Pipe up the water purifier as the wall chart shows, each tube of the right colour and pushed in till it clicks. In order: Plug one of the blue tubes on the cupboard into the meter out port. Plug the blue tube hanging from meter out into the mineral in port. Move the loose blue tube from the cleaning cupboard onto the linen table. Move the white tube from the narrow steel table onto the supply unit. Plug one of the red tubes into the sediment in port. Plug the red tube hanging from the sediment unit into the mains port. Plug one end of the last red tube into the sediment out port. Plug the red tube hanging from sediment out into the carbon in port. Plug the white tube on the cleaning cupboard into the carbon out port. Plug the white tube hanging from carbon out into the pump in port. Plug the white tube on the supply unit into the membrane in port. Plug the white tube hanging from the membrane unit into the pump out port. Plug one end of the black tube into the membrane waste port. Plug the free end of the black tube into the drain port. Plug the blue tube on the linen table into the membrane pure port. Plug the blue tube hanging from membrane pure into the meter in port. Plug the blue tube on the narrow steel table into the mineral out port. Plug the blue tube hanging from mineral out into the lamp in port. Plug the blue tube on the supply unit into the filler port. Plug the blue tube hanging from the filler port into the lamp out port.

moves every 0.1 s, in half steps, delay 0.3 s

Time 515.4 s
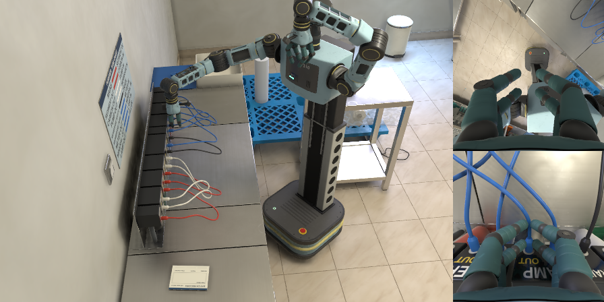C542 R416827668501600500508500400002t519492631i519511632m481513631r481490630e474770716 L556710604500600500436500577021t519519631i519481631m481481631r481519632e621693596

Rt500501497i500492495m500493496r500505497
Rt500488499i500508499m500506500r500491500
Rt500486500i500511500m500509501r500489501
Rt500486501i500513500m500509501r500489501
R502498501t500494501i500507501m500506501r500493501
Rt500499500i500502500m500502500r500498500
Rt500502500
Rm500499500r500501500
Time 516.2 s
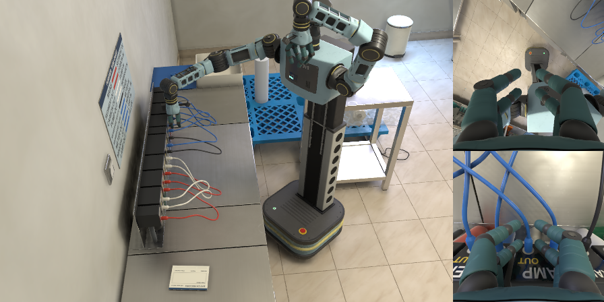C542 R415828667501600500508500400023t519479631i519519631m481520631r481481631e474770716 L556710604500600500436500577021t519519631i519481631m481481631r481519632e622693596

hold
hold
R504494500
R512470502
R526444503
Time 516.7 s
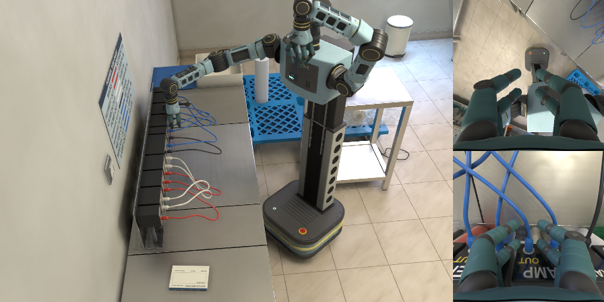C542 R415828667501600500508499400026t519479631i519521631m481521631r481479631e474770716 L556710604500600500436500577021t519519631i519481631m481481631r481519632e622693596

R554426505
R585424508e499482568
R611434511
R626448512
R632458514
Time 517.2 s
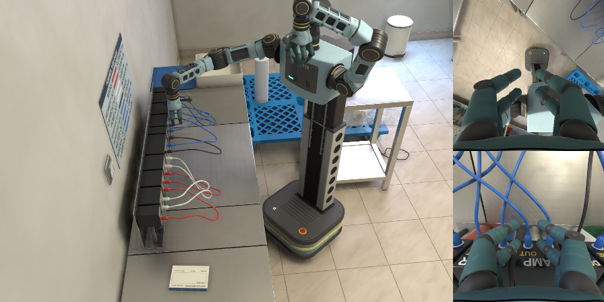C542 R419820667501600499508499400026t519479631i519521631m481521631r481479631e474769722 L556710604500600500436500577021t519519631i519481631m481481631r481519632e622693596

R632460514
R633460512
R630462513
R615466511
R594474511
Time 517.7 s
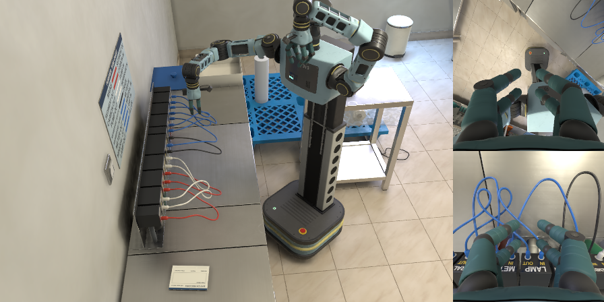C542 R445808669499600499508499400026t519479631i519521631m481521631r481479631e476766739 L556710604500600500436500577021t519519631i519481631m481481631r481519632e622693596

R559484505
hold
R509498500
hold
hold
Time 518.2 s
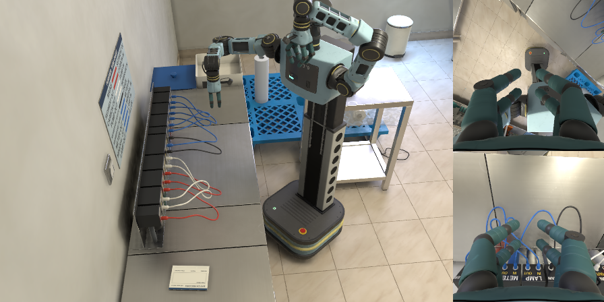C542 R468801671500600499508499400026t519479631i519521631m481521631r481479631e478764745 L556710604500600500436500577021t519519631i519481631m481481631r481519632e622693596

hold
hold
hold
R504500502
hold
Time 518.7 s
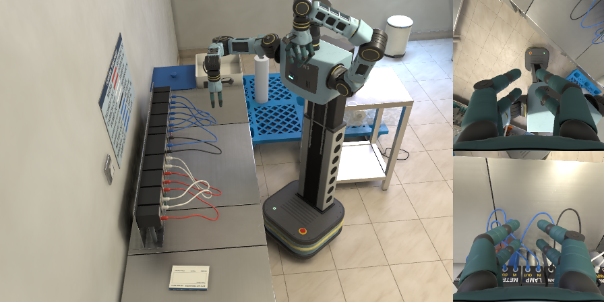C542 R469801671501600500508499400026t519479631i519521631m481521631r481479631e478764745 L556710604500600500436500577021t519519631i519481631m481481631r481519632e622693596

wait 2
B504503501
B513510502
B524518504
B528521505
B524517504
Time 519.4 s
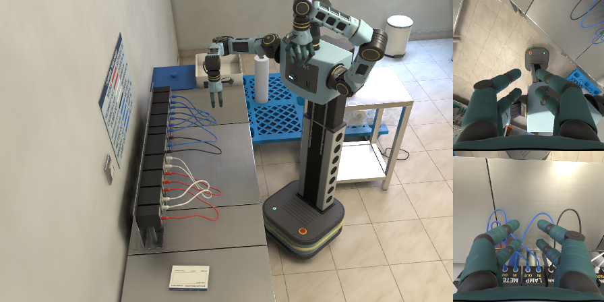C542 R469801671501600499509499400026t519479631i519521631m481521631r481479631e478764744 L556710604500600500436500577021t519519631i519481631m481481631r481519632e622693595

B513509502
hold
hold
hold
hold
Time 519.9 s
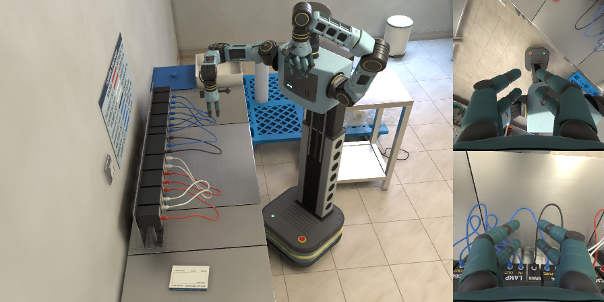C542 R465802651501600501510501400026t519479631i519521631m481521631r481479631e473764729 L553711584501600501435499576021t519519631i519481631m481481631r481519632e619693582

hold
hold
hold
hold
hold
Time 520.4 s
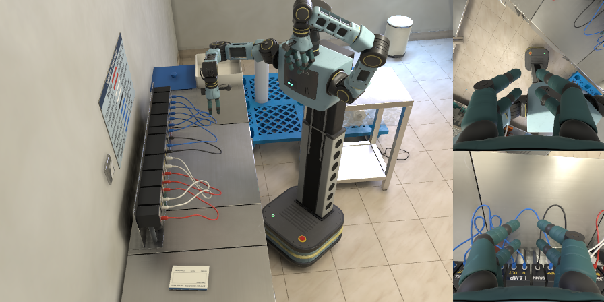C542 R466801656501600499510499400026t519479631i519521631m481521631r481479631e474764729 L554709590500600500435500576021t519519631i519481631m481481631r481519632e619693582

hold
hold
R475510488i500499500m500499500
R449520481500502500500t500505499i500493498m500493498r500506499
R419530473t500501500i500499500m500499500r500501500
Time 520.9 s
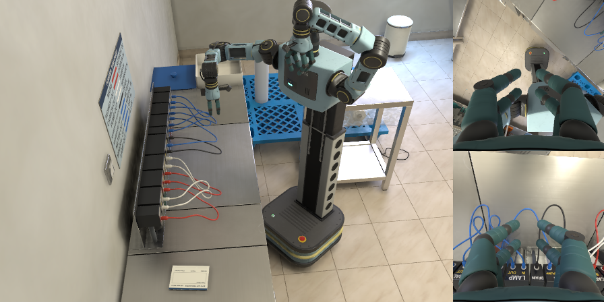C542 R466801656501600499510499400026t519479631i519521631m481521631r481479631e474764729 L554709590500600500435500576021t519519631i519481631m481481631r481519632e620693582

R399536467501504503500t500506498i500491497m500491497r500509497
R387542465501504503500t500499501i500501501m500502501r500499501
R383544463500504504500r500499501
R382546462500504504500t500498501
R386542462500504504500
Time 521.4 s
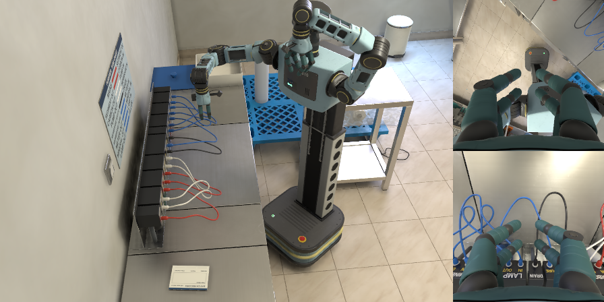C542 R453806651502600500508500400019t519482631i519518630m481517630r481482630e472767723 L554710589500600500435500576021t519519631i519481631m481481631r481519632e619693582

R399536467500504504500
R420530474
R453518486
R480506496
R496500500
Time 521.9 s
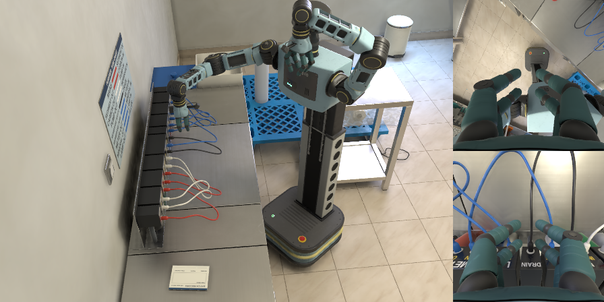C542 R427816643503600500505500400021t519481631i519518631m481519631r481481631e470769705 L553710589500600500435500576021t519519631i519481631m481481631r481519632e620693582

hold
hold
hold
hold
R503498499
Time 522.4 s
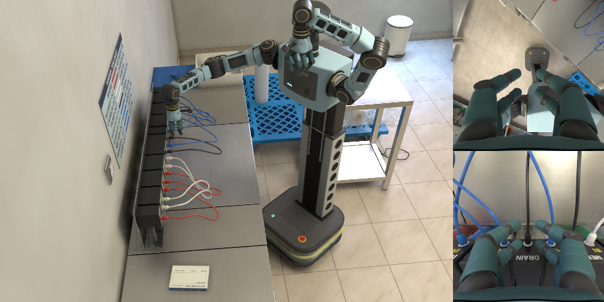C542 R420818641501600500505500400021t519481631i519518631m481519631r481481631e470769699 L554710589500600500435500576021t519519631i519481631m481481631r481519632e620693582

R501498498
hold
hold
hold
R497516505
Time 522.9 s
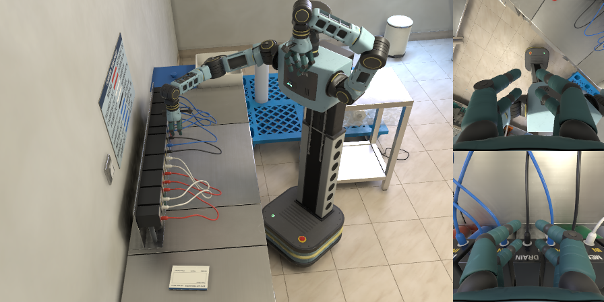C542 R420818641500600500505500400021t519481631i519518631m481519631r481481631e470769699 L553710589500600500435500576021t519519631i519481631m481481631r481519632e620693582

R492534507499500502500
R488548505
R489550503
R495534502
hold
hold
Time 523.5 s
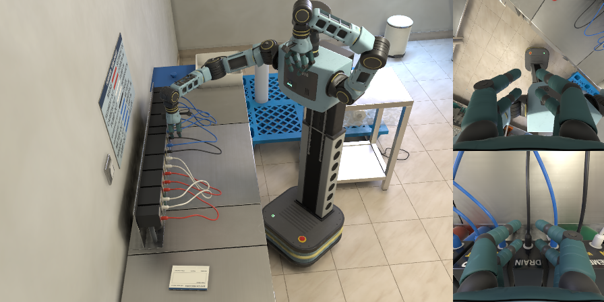C542 R418823642500600500505500400021t519481631i519518631m481519631r481481631e470770698 L554710589500600500435500576021t519519631i519481631m481481631r481519632e620693582

hold
hold
hold
hold
hold
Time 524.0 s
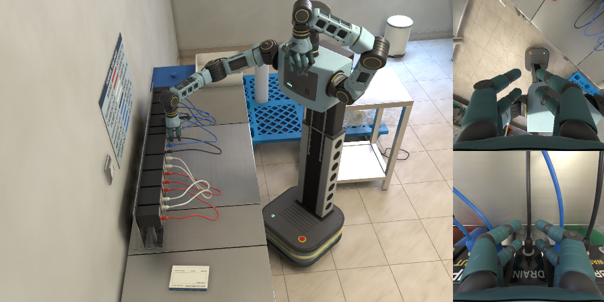C542 R417828642500600500505500400021t519481631i519518631m481519631r481481631e471772697 L554710589500600500435500576021t519519631i519481631m481481631r481519632e620693582

hold
Rt500505500i500494500m500494500r500505500
R504498502
Rt500505500r500506500
Rt500505500i500494500m500494500r500506500
Rt500505500i500494500m500499500r500506500
Rt500505500i500494500r500500499
